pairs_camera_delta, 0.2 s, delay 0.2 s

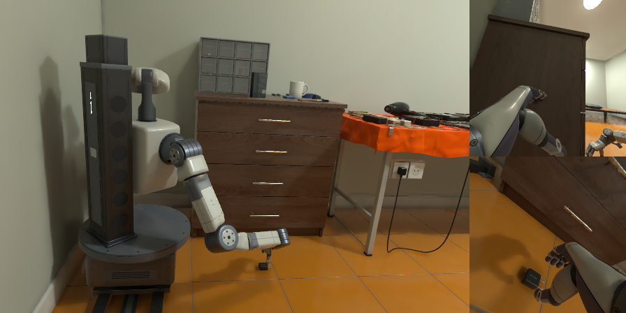R 151 482 1520, -9 90 42, -12 -43 89, 60, tips 15 9 125, 21 84 125, 4 84 125, -12 85 122, -28 87 109. L -337 -9 1772, 74 49 -46, -63 75 -21, 96, tips 15 12 123, 21 -106 124, 4 -106 125, -13 -107 122, -28 -104 102. Base. Camera 921, 7 -96 -26

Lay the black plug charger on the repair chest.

R: position x=-11 y=+26 z=+15 grip=+1 thumb thumb_x=+0 thumb_y=+0 thumb_z=+0 index index_x=+0 index_y=+0 index_z=+0 middle middle_x=+0 middle_y=+0 middle_z=+0 ring ring_x=+0 ring_y=+0 ring_z=+0 little little_x=+0 little_y=+0 little_z=+0 | base forward=+0 left=+0 turn_left=+0.0
